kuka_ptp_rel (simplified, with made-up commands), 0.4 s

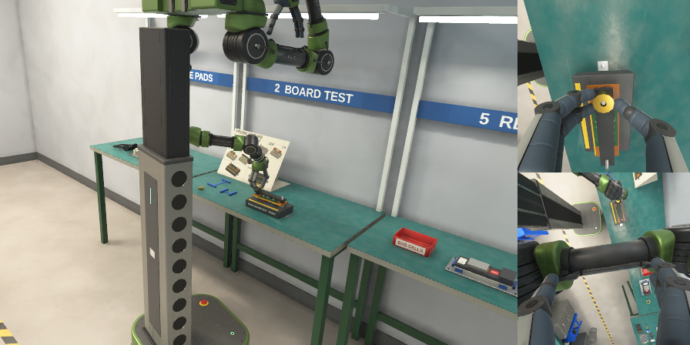R joints -2 77 129 -1 113 1, 265 -213 1620, 0 0 -100, 100 0 0, 126, tips 0 -75 146, 12 74 147, -12 74 147. L joints -34 -10 96 -28 -56 -132, 407 53 900, -1 0 -100, 100 7 -1, 24, tips 0 22 145, 12 -20 146, -12 -18 146. Torso joints 823. Base. Camera -719 -1320 1572, 60 73 -32, 79 -61 6

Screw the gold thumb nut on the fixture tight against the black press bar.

R: PTP_REL {A1 0.04, A2 0.04, A3 0.05, A4 0.03, A5 -0.07, A6 -0.03}
L: PTP_REL {A1 -2.24, A2 7.71, A3 -7.70, A4 -5.16, A5 -29.39, A6 38.67}
L: GRIP(27.0)
L: SET_thumb({thumb_x 0.0, thumb_y 0.7, thumb_z -0.8})
L: SET_index({index_x 0.0, index_y 0.2, index_z 0.0})
